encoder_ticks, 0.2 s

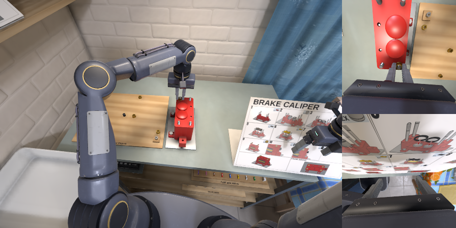R joints -32 18 -69 97 1 65 -42, 383 -420 967, 0 1 -100, 12 -99 -1, 92. L joints 0 50 40 66 -48 86 -135, 564 77 963, 1 1 -100, -10 100 1, 16. Torso joints 453. Base. Head 12 50. Camera 48 15 1462, 62 13 -77, 20 -98 0
1685,2254,1258,3153,2060,2784,1567,92,2051,2622,2504,2794,1506,3031,517,16,453,0,0,2048,2180,2620

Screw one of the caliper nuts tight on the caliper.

1685,2254,1258,3153,2060,2784,1567,92,2051,2622,2505,2794,1505,3032,508,31,453,0,0,2048,2181,2620
